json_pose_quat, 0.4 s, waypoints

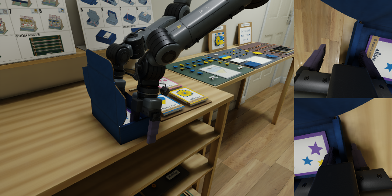R 556 -185 18, 21 -2 -98, -5 -100 1, 41. L 567 38 24, 21 10 -97, -3 -99 -11, 84. Base. Camera 913 476 423, -57 -69 -44, -78 62 3
{"right": {"position": [0.556, -0.185, 0.018], "rotation": [0.006, 0.994, -0.025, 0.104], "gripper": 0.041}, "left": {"position": [0.567, 0.038, 0.024], "rotation": [0.053, -0.993, 0.022, -0.105], "gripper": 0.084}, "base": [0.000, 0.000, 0.000]}

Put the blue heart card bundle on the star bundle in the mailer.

{"right": {"position": [0.555, -0.189, 0.018], "rotation": [0.002, 0.994, -0.024, 0.105], "gripper": 0.042}, "left": {"position": [0.568, 0.042, 0.024], "rotation": [0.052, -0.992, 0.019, -0.112]}}
